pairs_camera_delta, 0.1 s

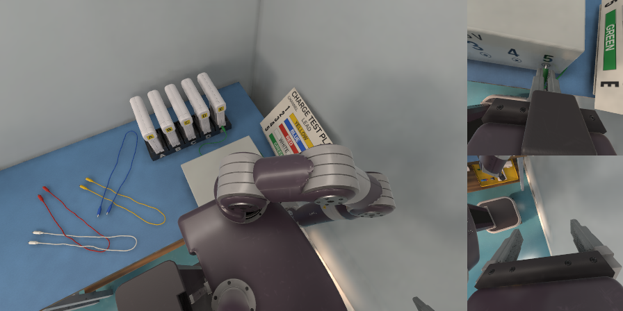R 399 262 408, 15 5 99, 89 -43 -12, 94. L 132 136 922, -34 -29 89, 89 -39 22, 10. Base. Head 63 63. Camera 935, 0 -46 -89

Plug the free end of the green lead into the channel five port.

R: position x=+0 y=-1 z=+0 rotation rx=-0.2 ry=+0.0 rz=+0.0 | L: position x=-2 y=-4 z=+1 rotation rx=+0.8 ry=-0.2 rz=+0.3 grip=-10 | base forward=+0 left=+0 turn_left=+0.0
